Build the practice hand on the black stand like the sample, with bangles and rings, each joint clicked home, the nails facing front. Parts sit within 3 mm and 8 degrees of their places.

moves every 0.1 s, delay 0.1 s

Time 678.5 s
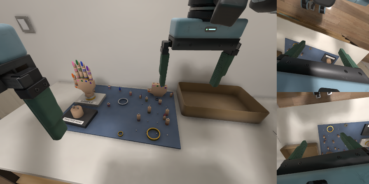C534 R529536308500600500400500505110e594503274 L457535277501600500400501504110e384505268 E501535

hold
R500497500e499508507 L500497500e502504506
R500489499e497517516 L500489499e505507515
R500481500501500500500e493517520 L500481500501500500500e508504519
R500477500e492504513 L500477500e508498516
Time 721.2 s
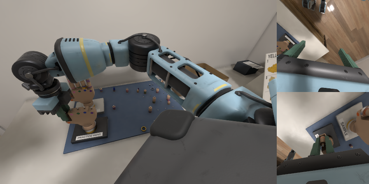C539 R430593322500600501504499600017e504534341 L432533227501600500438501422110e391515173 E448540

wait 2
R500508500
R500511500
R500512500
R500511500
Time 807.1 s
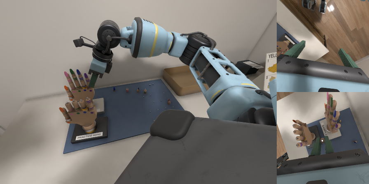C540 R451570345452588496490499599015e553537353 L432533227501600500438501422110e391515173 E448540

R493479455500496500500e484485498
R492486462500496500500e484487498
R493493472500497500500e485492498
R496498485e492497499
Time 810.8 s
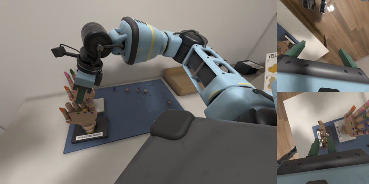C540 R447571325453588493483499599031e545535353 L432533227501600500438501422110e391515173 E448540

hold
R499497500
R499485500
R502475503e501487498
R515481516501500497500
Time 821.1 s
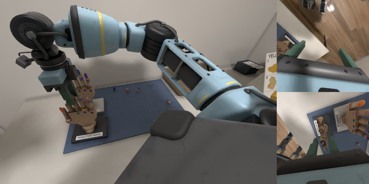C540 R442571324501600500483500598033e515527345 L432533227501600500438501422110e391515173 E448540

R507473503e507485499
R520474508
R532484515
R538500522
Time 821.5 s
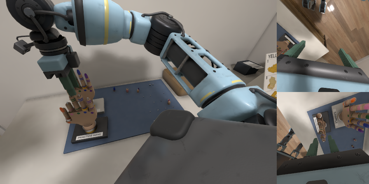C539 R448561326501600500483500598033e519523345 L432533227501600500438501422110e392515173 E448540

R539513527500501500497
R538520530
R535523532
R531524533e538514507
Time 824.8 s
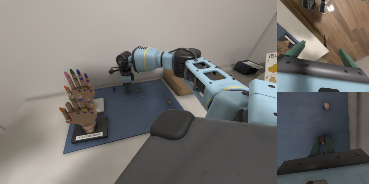C540 R484619394500600500483500599015e548550354 L432533227501600500438501422110e391515173 E448540

hold
hold
R499488498
R497475495
R492465487
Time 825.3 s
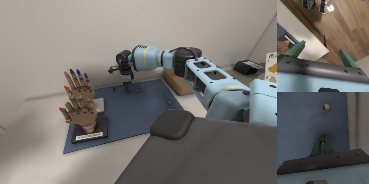C540 R483616393500600500483500599015e548549353 L432533227501600500438501422110e391515173 E448540

R487462479
R483461474
R482462471
R481464469
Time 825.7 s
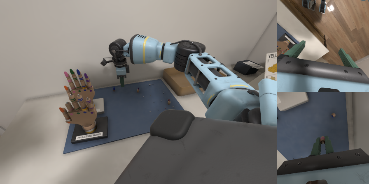C540 R477599384500600501483499599015e548543354 L432533227501600500438501422110e391515173 E448540

R480466468
R479466467e485483498
R479467466
R478469466
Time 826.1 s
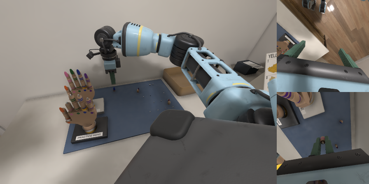C540 R468584370500600501483500599015e544537353 L432533227501600500438501422110e391515173 E448540

R478471465
R477472464
R477473463
R476475462
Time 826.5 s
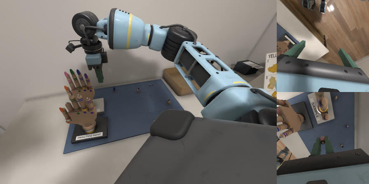C540 R457572355500600500483500599015e535531351 L432533227501600500438501422110e391515173 E448540

R475477462e473484489
R475481461e470484487
R474483459e470485485
R475490459
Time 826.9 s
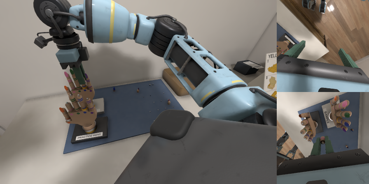C540 R446562338500600500484500599015e523525347 L432533227501600500438501422110e391515173 E448540

R476497462
R482508472
R489514482
R495511492
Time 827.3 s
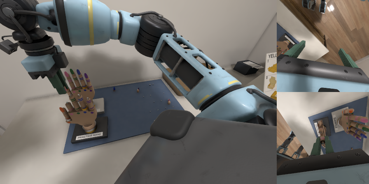C539 R437562324500600500484500599015e511522342 L432533227501600500438501422110e392515173 E448540

hold
hold
hold
R500509500
R500517500
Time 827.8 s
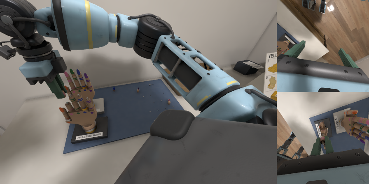C540 R436564323500600500483500599015e510523341 L432533227501600500438501422110e391515173 E448540

R500518500
R500512500
R501506500
R501503501
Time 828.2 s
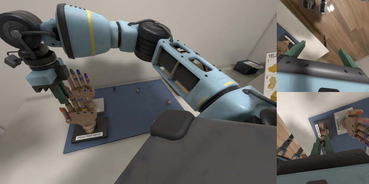C540 R436570323500600500483500599015e510526342 L432533227501600500438501422110e391515173 E448540

R500502501500499500500
R499503502
R498503501
R498503499
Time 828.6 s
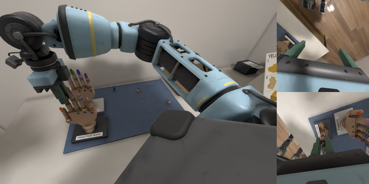C539 R436571323500600500483500598015e510527342 L432533227501600500438501422110e391515173 E448540

R500503498
R501504498
R501507500
R500510501
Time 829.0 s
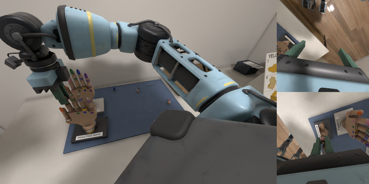C539 R436571323499600500483499598015e510527342 L432533227501600500438501422110e391515173 E448540

R500510501
hold
hold
R501514501
R501519501
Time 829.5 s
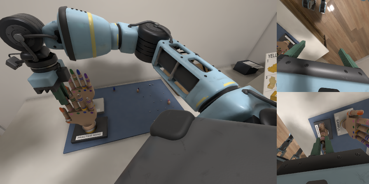C539 R436571323499600500483500598015e510527343 L432533227501600500438501422110e391515173 E448540

R501518501
R500513501
R500505501
R500499501
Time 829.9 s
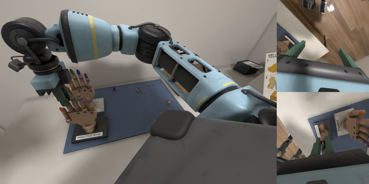C539 R436573323499600500483499598015e510528343 L432533227501600500438501422110e391515173 E448540

R500497500
hold
hold
R501497500500500500518
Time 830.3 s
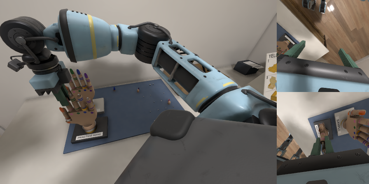C540 R436573323500600500483500598015e510528342 L432533227501600500438501422110e392515173 E448540

hold
hold
hold
R499498500
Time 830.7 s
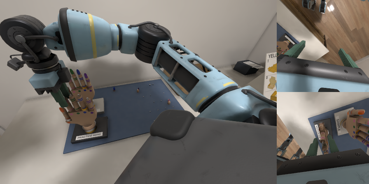C540 R436572323500600500483500598033e510528343 L432533227501600500438501422110e391515173 E448540

R500487500
R502475501500499500500
R509471506501493500500
R519476511500485500497
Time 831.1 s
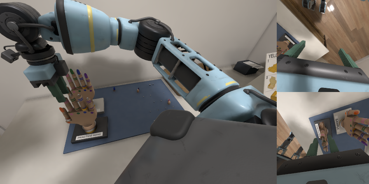C540 R437565323500600500481500598033e510525342 L432533227501600500438501422110e392515173 E448540

R531486520500478500500
R540497528500475500500e539501517
R542504532500474500500
R540508533500474499500
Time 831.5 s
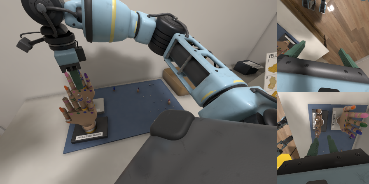C540 R451560333499600500450499587030e522524347 L432533227501600500438501422110e391515173 E448540

R538512533500474499500
R537514535500474500500
R536516536500474499500
R534517537500474499500
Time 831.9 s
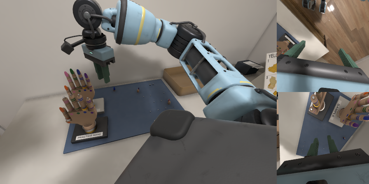C540 R468565347499600500421499561030e541530352 L432533227501600500438501422110e391515173 E448540

R532519537500473500500e534510502
R531520538500473500500
R530521538500474500500
R528523539500474500500
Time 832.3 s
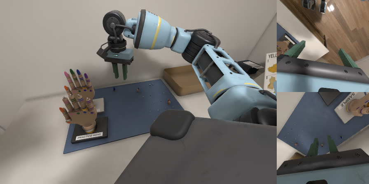C539 R483574363500600500403500526030e556535353 L432533227501600500438501422110e391515173 E448540

R525525538501474500500
R523527538501473500500
R522530537500473499500
R519533535500474500500
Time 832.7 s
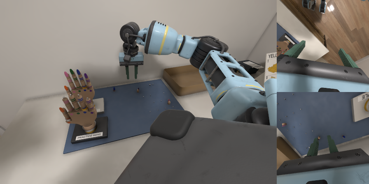C540 R494585380500600500401500487030e565540352 L432533227501600500438501422110e391515173 E448540

R515537531501475500500
R511538526501476500500
R507535517500479500500
R503529508500484500500e499504500
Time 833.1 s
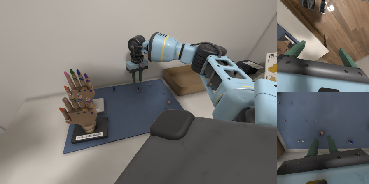C540 R501601392501600500412500452030e566545352 L432533227501600500438501422110e391515173 E448540

R501516503501491500500
hold
hold
hold
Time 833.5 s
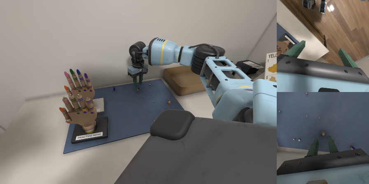C539 R501607393501600500418501442030e566546352 L432533227501600500438501422110e391515173 E448540

R499513500500498500500
R499525499500496500500
R500528499
R500523500
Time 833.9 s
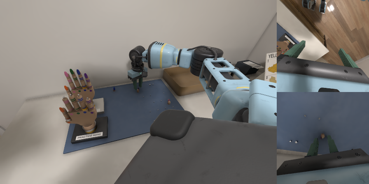C540 R501613393501600500420501440030e565548352 L432533227501600500438501422110e391515173 E448540

R500516500
R500510500
R500505500
hold
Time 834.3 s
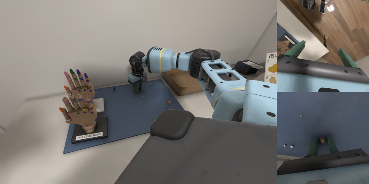C540 R501620393501600500420501440030e565550352 L432533227501600500438501422110e391515173 E448540

hold
R501499500500500500470
hold
R500500500
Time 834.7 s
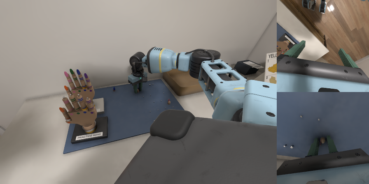C540 R501620393501600500420501440020e565551352 L432533227501600500438501422110e391515173 E448540

hold
hold
hold
R498489498500504500500
R496477494500509500500
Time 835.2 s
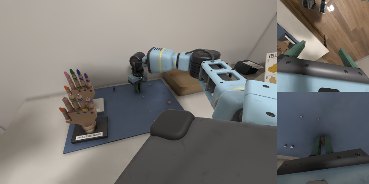C540 R501620393501600500420501440014e565550352 L432533227501600500438501422110e391515173 E448540

R491470486500516500500
R485469477500523500500
R479468470501528500500
R477468466501531500500
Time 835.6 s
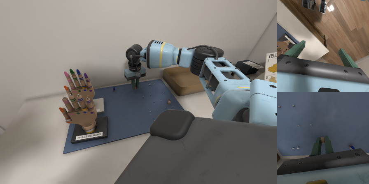C540 R496607386501600501407501464014e565547352 L432533227501600500438501422110e391515173 E448540

R476468464500532501500e489488502
R476469463500532501500
R475470463500532501500
R475471463500533501500
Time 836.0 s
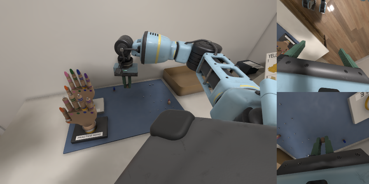C540 R485593370500600502401500511014e561543353 L432533227501600500438501422110e391515173 E448540

R475472463500532501500
R475472463500532501500
R475472462500532501500
R475472462500532502500e471483498
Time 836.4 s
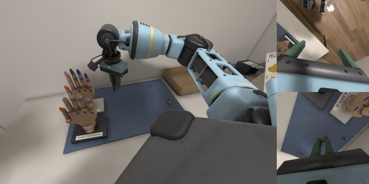C540 R474580354500600503417498555014e552539353 L432533227501600500438501422110e391515173 E448540

R474472462501532502500e470480495
R475474462501532502500
R476476462500531502500
R476476464500530502500
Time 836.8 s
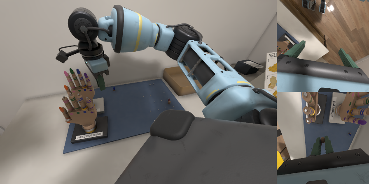C540 R463568338499600505451495587014e539531352 L432532227501600500438501422110e392515173 E448540

R480486470500525501500
R484493477500519501500
R491498488500510501500
R497499496
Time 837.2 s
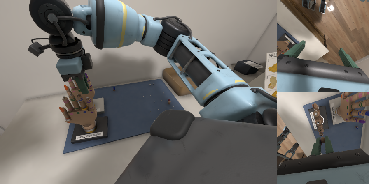C539 R454563326499600506482494598014e527525348 L432532227501600500438501422110e392515173 E448540

hold
hold
R500509501
R500517501500500501500
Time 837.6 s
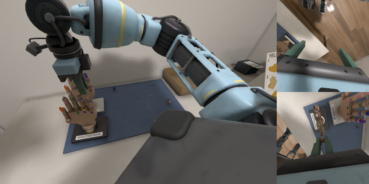C540 R454563326498600506483494598014e526525348 L432532227501600500438501422110e392515173 E448540

R500517501
R500512500
R501507500
hold
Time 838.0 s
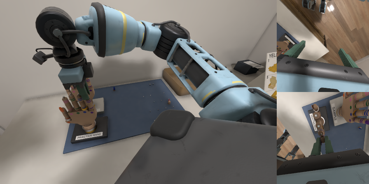C540 R454569326497600506483494598014e526528349 L432532227501600500438501422110e392515173 E448540

R500502501
R499502501
R498502500
R498503499
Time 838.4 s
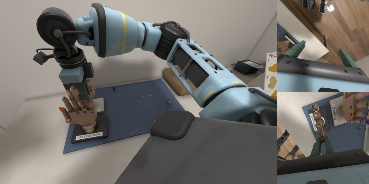C539 R454569326497600506483494598014e526528349 L432532227501600500438501422110e392515173 E448540

R500503499
R501504499
R501507500
R500510501
